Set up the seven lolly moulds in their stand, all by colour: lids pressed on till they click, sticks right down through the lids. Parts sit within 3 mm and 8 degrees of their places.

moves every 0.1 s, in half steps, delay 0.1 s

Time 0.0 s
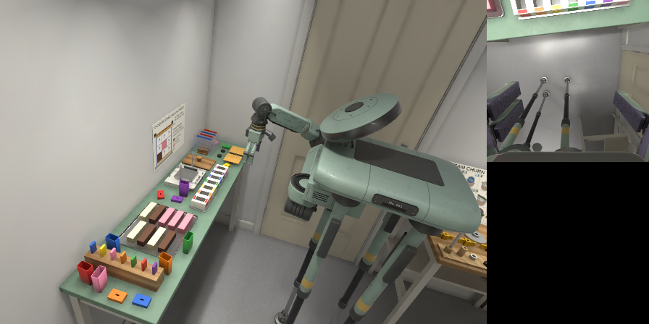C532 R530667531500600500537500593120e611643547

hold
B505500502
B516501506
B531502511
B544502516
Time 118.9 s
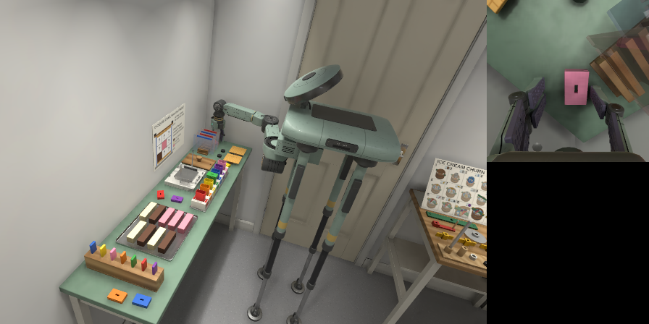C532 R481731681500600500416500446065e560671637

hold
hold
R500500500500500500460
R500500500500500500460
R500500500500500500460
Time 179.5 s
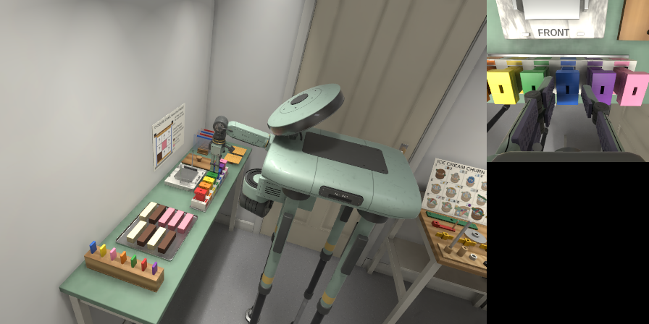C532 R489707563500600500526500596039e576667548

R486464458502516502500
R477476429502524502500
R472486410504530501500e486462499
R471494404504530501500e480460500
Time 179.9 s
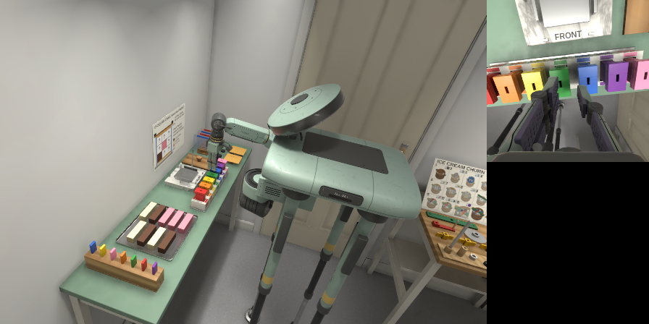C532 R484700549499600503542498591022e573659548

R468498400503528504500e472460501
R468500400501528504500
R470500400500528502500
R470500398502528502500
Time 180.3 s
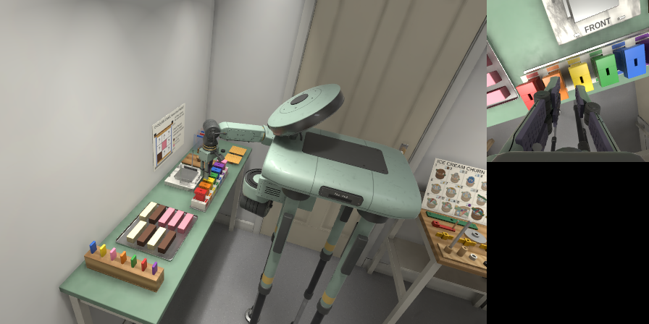C532 R479700530499600506559496581022e568652548

R468502398503528504500e430466508
R468502400503528504500e415484515
R468500400503528504500e398496518
R468500400502528502500e387498514
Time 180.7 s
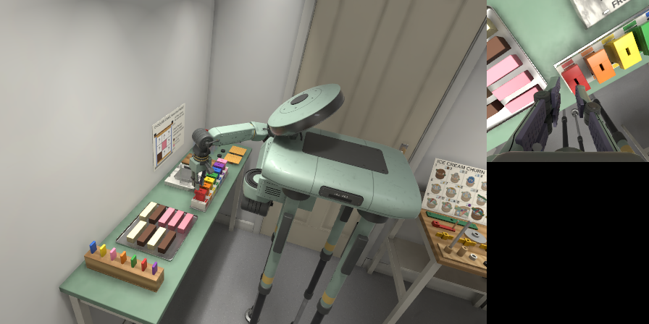C532 R472700508498600509574495567022e552644550

R470502400500528502500e380494501
R468502400501528504500e377494491
R468500400503528504500e367496481
R468500398503528504500e364494467
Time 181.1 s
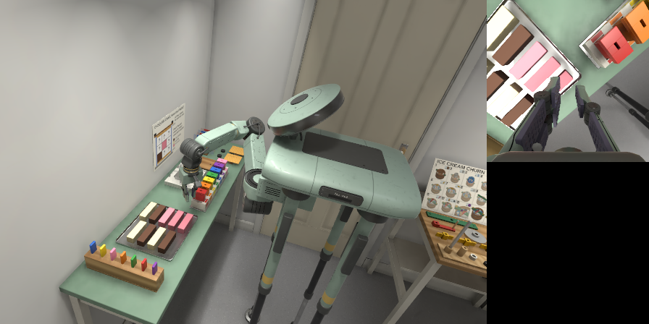C532 R465700487499599512587495550022e526642550

R468500400502528502500e368498456
R470500400502530502500e371504446
R468500400503530504500e381500434
R468500398503528504500e389498426
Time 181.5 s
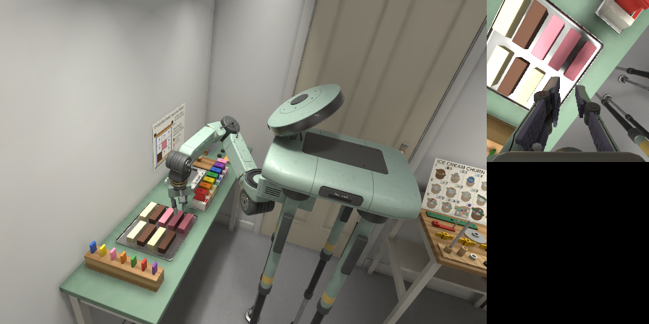C532 R458700465501599515595495530022e497641541

R470500398503528504500e398500419
R470502400503528504500e414494416
R468500400503528504500e415510409
R468500400503528504500e424510404
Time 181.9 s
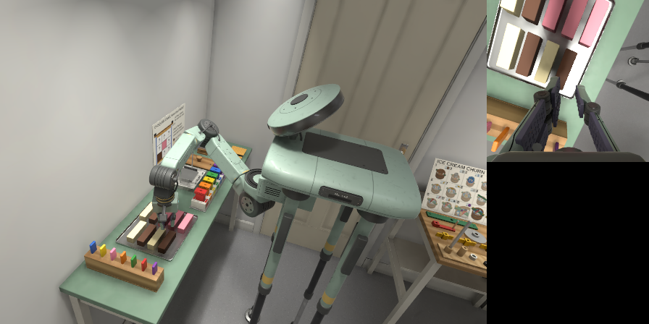C532 R452700443502598518600496509022e474640522

R470502400503528504500
R470500402501528504500
R471500404501526504500
R472504410503526504500
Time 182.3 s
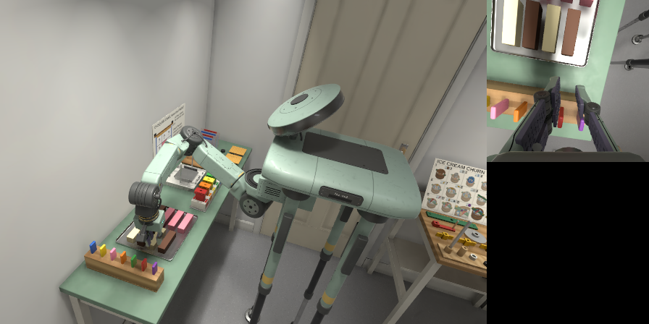C532 R445700421504598520599498488022e461640501

R478506431500520502500
R486504456500514502500
R493502481
hold
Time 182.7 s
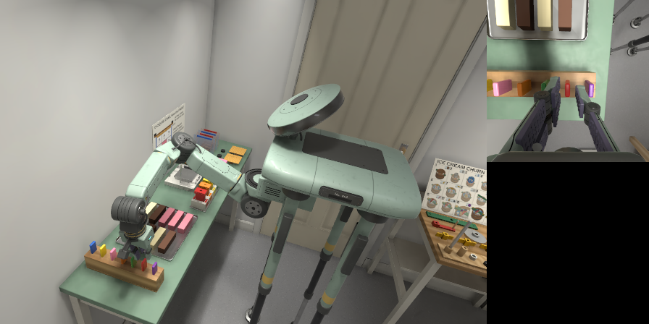C532 R441701408506598521597499475022e456640484

hold
hold
hold
R500512500
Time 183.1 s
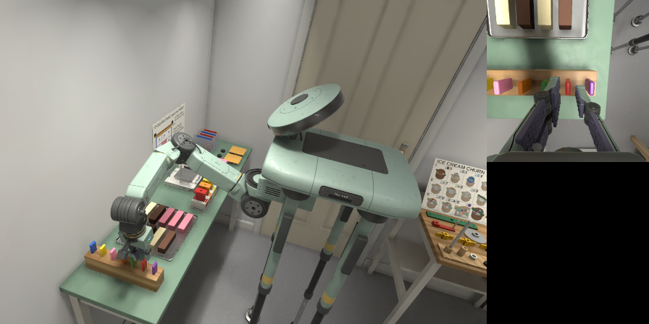C532 R441701408506598520597500475022e456640484

R500524500
R500538500
R500546500
R500540500
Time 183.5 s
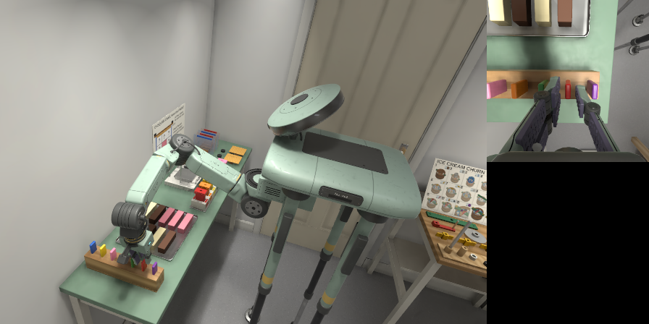C532 R441707408506598520597500475022e455642484

R500530502
R500514500
R500504500
hold
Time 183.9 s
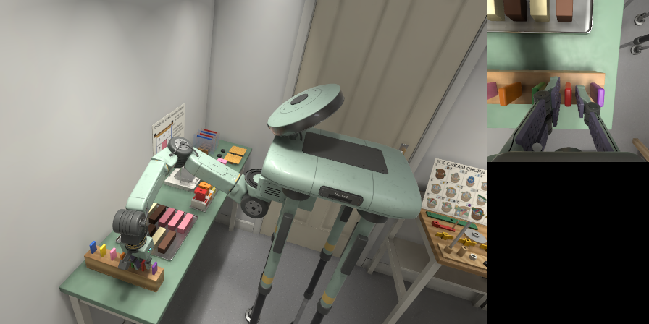C532 R441712408506598520597500475022e453645484

R500500500500500500478
hold
hold
hold
hold
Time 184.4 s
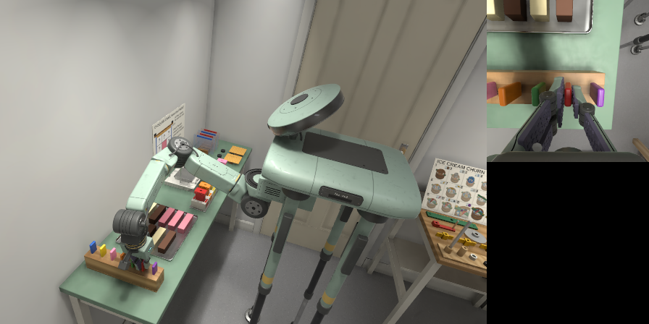C532 R441712408506598520597500475009e453645484

hold
hold
hold
R500498500
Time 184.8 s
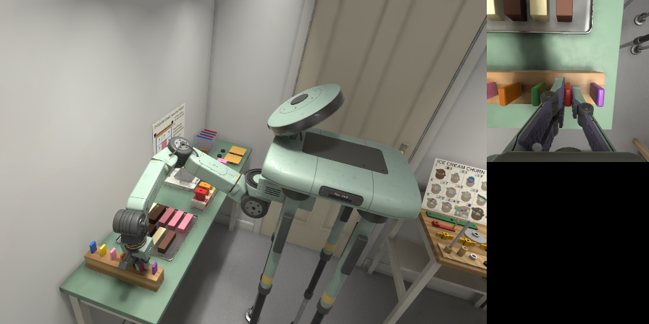C532 R441712408506598520597500475008e453645484

R500484500
R500464500
R500434500
R500412500
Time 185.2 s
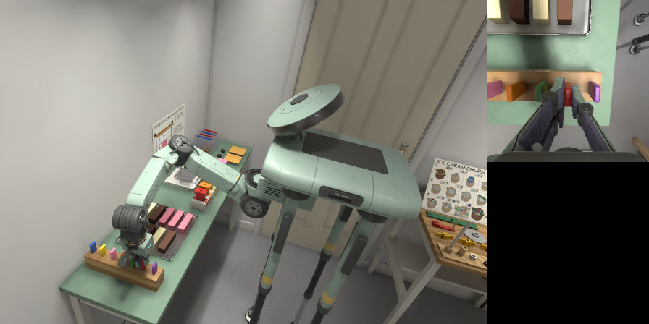C532 R441707408505598520597500475008e454643484

R500414502500502500500e506486499
R503428506500506500500e501500504
R509448527500516500500
R518462554502526500500
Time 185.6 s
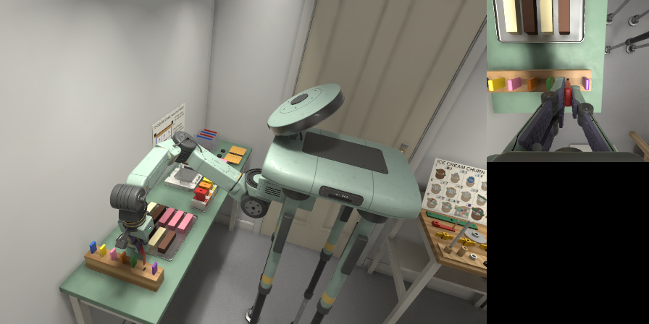C532 R442690409506598519596500472008e456639485

R524472579500534500500
R529478592500536498500
R532484598502536498500
R532486600502538498500e555494594
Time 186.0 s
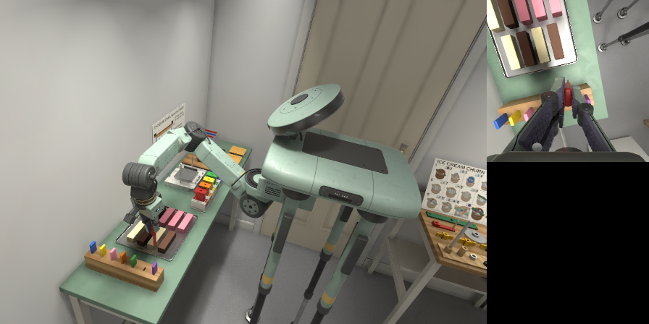C532 R447684426510598517586500449008e463635500

R532486602502538498500e547522595
R533486604502536498500e551528593
R533488604502536498500e567516590
R532488600502536500500e577508582
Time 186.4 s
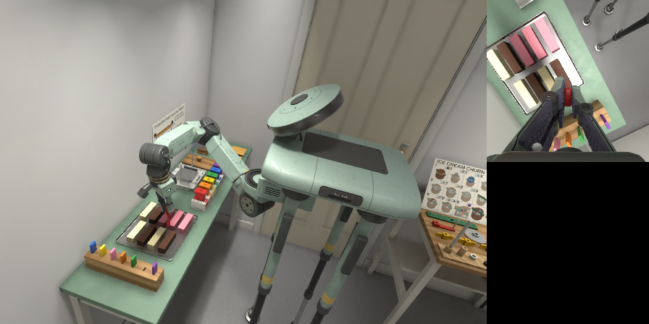C532 R455680451515598513566500425008e479637525

R534486602502538500500
R533486604500538498500e602498569
R532488602500536498500e606498560
R533486604502536500500
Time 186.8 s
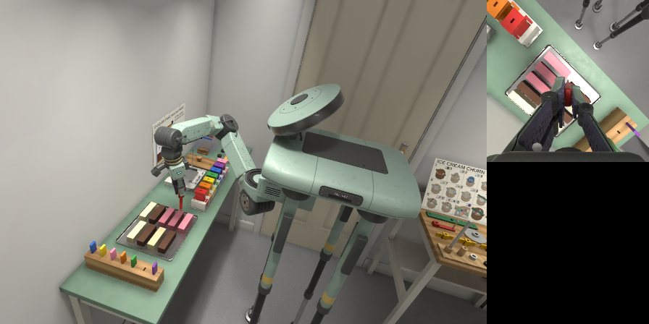C532 R461678471518598509546499411008e494638538

R532486602502536500500
R532488600502536498500
R530492598502538498500
R529496594500538500500e606494512
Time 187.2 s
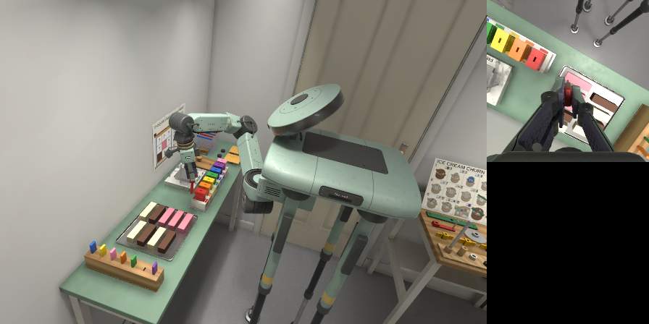C532 R468675492520598504520500402008e517641548

R528508588500538500500e604490504
R526518579502536500500
R517536562502536500500
R512550545502534500500
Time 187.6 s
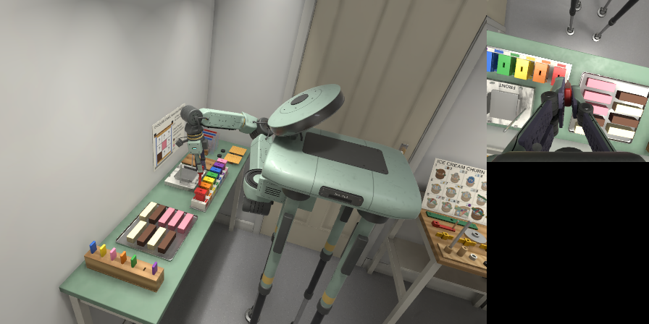C532 R474679512521598497488500401008e540643551

R508546525500526500500
R504536511500518500500
R500520502
hold
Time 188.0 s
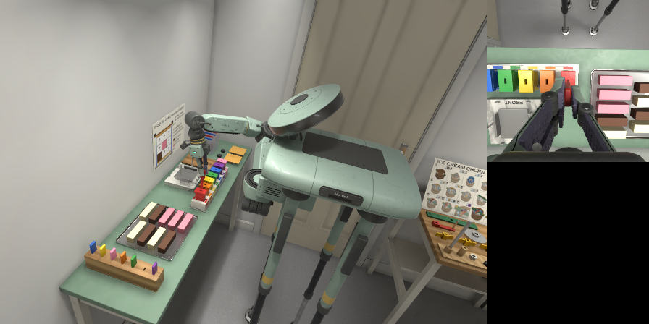C532 R476686515521598494474500403008e545646552

hold
hold
R498502500
R496504499500502500500
R498512498
